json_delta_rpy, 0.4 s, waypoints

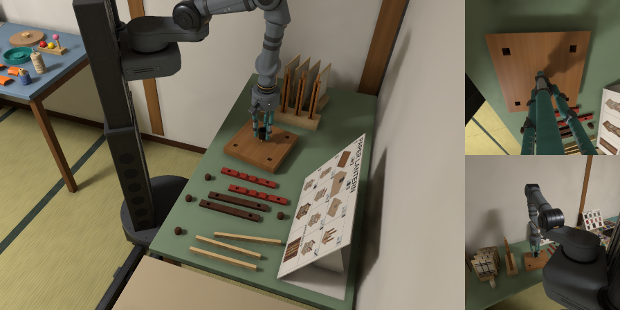R 431 -206 77, 0 0 -100, 100 -9 0, 38. Base. Camera 46 -1245 999, 18 70 -69, 97 -24 0

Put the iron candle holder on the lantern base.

{"arm": {"position": {"x": -2.6, "y": -0.4, "z": -9.7}, "grip": 0.23}, "base": {"forward": 0.1, "left": 0.0, "turn_left": 0.0}}
